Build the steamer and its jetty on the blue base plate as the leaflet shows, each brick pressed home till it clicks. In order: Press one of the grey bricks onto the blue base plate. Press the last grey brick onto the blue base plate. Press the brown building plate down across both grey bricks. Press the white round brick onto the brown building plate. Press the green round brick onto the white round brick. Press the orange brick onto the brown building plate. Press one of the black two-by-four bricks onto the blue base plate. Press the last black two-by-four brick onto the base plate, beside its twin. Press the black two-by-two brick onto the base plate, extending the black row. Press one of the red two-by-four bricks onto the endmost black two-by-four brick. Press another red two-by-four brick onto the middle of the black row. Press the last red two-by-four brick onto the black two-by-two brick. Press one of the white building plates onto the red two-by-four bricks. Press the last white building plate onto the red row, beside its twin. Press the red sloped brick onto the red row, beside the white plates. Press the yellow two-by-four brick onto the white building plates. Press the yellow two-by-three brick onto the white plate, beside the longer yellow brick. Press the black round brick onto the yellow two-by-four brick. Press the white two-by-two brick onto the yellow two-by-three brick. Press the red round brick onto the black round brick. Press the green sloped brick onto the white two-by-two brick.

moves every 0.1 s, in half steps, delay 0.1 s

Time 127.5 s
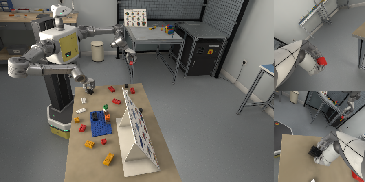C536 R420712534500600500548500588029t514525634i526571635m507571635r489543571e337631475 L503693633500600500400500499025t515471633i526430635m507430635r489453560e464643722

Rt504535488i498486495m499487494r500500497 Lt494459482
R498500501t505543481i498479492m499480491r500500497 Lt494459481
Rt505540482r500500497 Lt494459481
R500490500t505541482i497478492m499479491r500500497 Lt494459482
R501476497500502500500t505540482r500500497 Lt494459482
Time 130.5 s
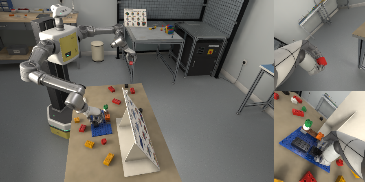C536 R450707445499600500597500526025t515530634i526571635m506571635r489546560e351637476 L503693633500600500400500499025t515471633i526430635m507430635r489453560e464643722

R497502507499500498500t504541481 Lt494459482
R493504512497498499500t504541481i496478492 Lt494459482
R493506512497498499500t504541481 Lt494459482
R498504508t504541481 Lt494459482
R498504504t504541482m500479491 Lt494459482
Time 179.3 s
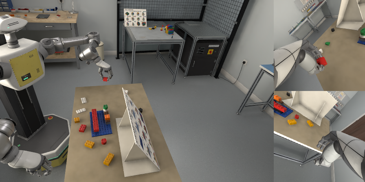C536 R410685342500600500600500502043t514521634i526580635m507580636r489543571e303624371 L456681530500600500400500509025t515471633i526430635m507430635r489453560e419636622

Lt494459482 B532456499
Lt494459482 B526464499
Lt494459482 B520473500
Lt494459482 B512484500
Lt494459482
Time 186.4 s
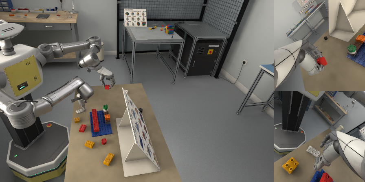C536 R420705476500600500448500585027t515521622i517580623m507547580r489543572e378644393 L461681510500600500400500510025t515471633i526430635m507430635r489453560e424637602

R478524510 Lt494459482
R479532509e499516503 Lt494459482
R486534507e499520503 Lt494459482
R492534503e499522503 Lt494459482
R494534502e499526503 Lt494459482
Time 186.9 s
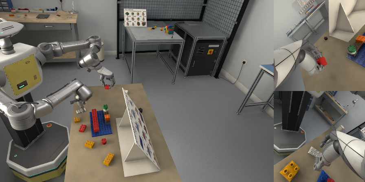C536 R417712478500600500448500585027t515521622i517580623m507547580r489543572e378648393 L461681510500600500400500510025t515471633i526430635m507430635r489453560e424636602

R499520498e499514503 Lt494459482
R497512499e503506505 Lt494459482
Lt494459482
Lt494459482
Lt494459482
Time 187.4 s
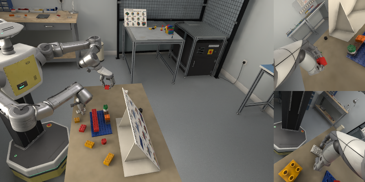C536 R417716478500600500448500585026t515521622i517580623m507547580r489543572e378649393 L461681510500600500400500510025t515471633i526430635m507430635r489453560e424636602

Lt494459482
Rt500502500i500499501 Lt494459482
Rt501505500i500496501 Lt494459482
Lt494459482
Rt501504500i501495500 Lt494459482
Rt501504500i501495500 Lt494459482
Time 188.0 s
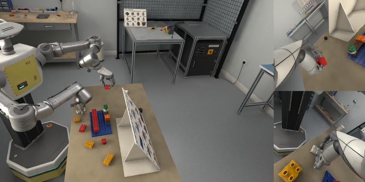C536 R417716478500600500448500585020t516525622i517577623m507547580r489543572e378649393 L461681510500600500400500510025t515471633i526430635m507430635r489453560e424636602

Rt501504500i501495500 Lt494459482
Rt501504500i500496500 Lt494459482
Rt500501500i499501500 Lt494459482
Rt500502500i500498500m500500499r500500499 Lt494459482
Rt500504499i501496499m500500496r500500497 Lt494459482
Rt500504499 Lt494459482
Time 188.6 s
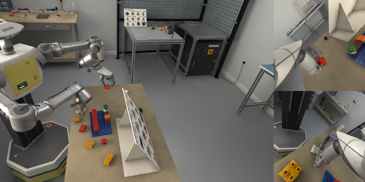C536 R417716478500600500448500585014t516529622i518572623m507547579r489543570e378649393 L461681510500600500400500510025t515471633i526430635m507430635r489453560e424636602

Rt500504499i501495499m500500497r500500497 Lt494459482
Rt500504499m500500497r500500497 Lt494459482
Rt500504499m500500497r500500497 Lt494459482
Rt500504499i500496499m500500497r500500497 Lt494459482
R497496499t500504499m500500497r500501497 Lt494459482
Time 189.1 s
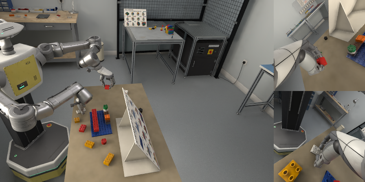C536 R417716478500600500448500585014t516529622i518572623m507547574r489543566e378649393 L461681510500600500400500510025t515471633i526430635m507430635r489453560e424636602

R497490499 Lt494459482
R496482498t500504499m500501497r500501498 Lt494459482
R498474497500504500500 Lt494459482
R499466498500510500500t500504499i501496499r500501499 Lt494459482
R501466497500522500500 Lt494459482
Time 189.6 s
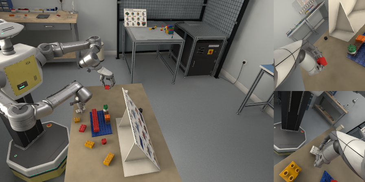C536 R417712478500600500451500587013t516530622i518571623m507548570r489545563e378646392 L461681510500600500400500510025t515471633i526430635m507430635r489453560e424636602

R504468495502534499500 Lt494459482
R507472493502540499500e481472472 Lt494459482
R511474491500542500500 Lt494459482
R515476490500540500500 Lt494459482
R517478489502540499500 Lt494459482
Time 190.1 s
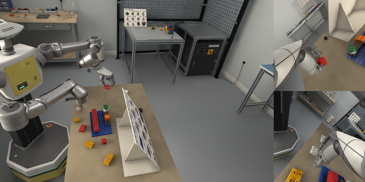C536 R420705476500600499482500598013t516530622i518571623m507548570r489545562e373639386 L461681510500600500400500510025t515471633i526430635m507430635r489453560e424636602

R518480488502540499500 Lt494459482
R519482485502540499500 Lt494459482
R519484485500540500500 Lt494459482
R519486485499540498500e487472487 Lt494459482
R520486487499540498500e489472491 Lt494459482
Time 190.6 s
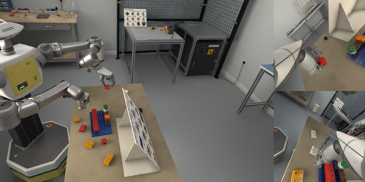C536 R425701473499600500518500598013t516530622i518571623m507548570r489545562e369633381 L461681510500600500400500510025t515471633i526430635m507430635r489453560e424636602

R522486486501540497500e490476492 Lt494459482
R522490486502542499500 Lt494459482
R523490484502542499500 Lt494459482
R522492483499540498500 Lt494459482
R523492484499540498500 Lt494459482
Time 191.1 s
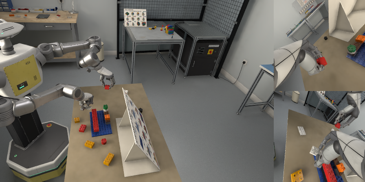C536 R432698469500600500552500586013t516530622i518571623m507548570r489545562e367628379 L461681510500600500400500510025t515471633i526430635m507430635r489453560e424636602

R523494484500542500500 Lt494459482
R523494484502542499500 Lt494459482
R522496486501540497500 Lt494459482
R522496486499540498500 Lt494459482
R522500486499540498500 Lt494459482
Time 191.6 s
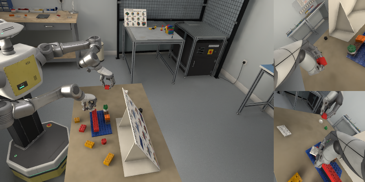C536 R438697465500600500579500562013t516530622i518571623m507548570r489545562e367632379 L461681510500600500400500510025t515471633i526430635m507430635r489453560e424636602

R522500486499540498500 Lt494459482
R522504486499540498500 Lt494459482
R520508487500540500500e513518513 Lt494459482
R513516491500532500500e512520511 Lt494459482
R504518495499522498500e509520506 Lt494459482
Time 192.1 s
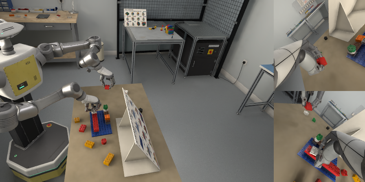C536 R444699462499600500595501532013t516530622i518571623m507548570r489545562e369636381 L461681510500600500400500510025t515471633i526430635m507430635r489453560e424636602

R499512498499512498500 Lt494459482
R497504499 Lt494459482
Lt494459482
Lt494459482
R497498499502500499500 Lt494459482
R498502497512504497500 Lt494459482
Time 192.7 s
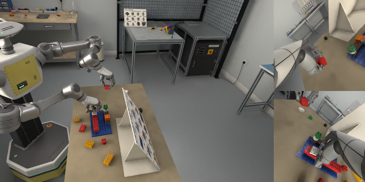C536 R444701462500600500596500526013t516530622i518571623m507548570r489545562e370638381 L461682510500600500400500510025t515471633i526430635m507430635r489453560e424636602

R498504497520506494500 Lt494459482
R497506495520506494500 Lt494459482
R498506497514504496500 Lt494459482
R497506499 Lt494459482
R498504501503502501500 Lt494459482
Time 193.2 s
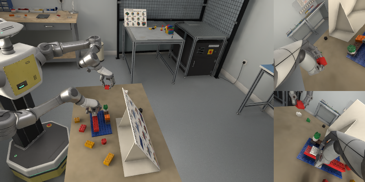C536 R444703462504599513597493522013t516530622i518571623m507548570r489545562e365646377 L461681510500600500400500510025t515471633i526430635m507430635r489453560e424636602

R498504501 Lt494459482
R497504499 Lt494459482
R497504499 Lt494459482
Lt494459482
Lt494459482
Lt494459482
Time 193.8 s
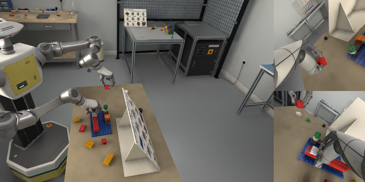C536 R444704462503599513597494521013t516530621i518571623m507548570r489545562e366646377 L461681510500600500400500510025t515471633i526430635m507430635r489453560e424636602

Lt494459482
Lt494459482
Rt500507499i500493497 Lt494459482
Rt501514497i502486494m500500501 Lt494459482
R496504498t502521494i504479490 Lt494459482
R498508497t502522493m500500499r500501499 Lt494459482
R497514499t502522492i504478489 Lt494459482
R497522499t502522493i502478489m500500498r500501498 Lt494459482
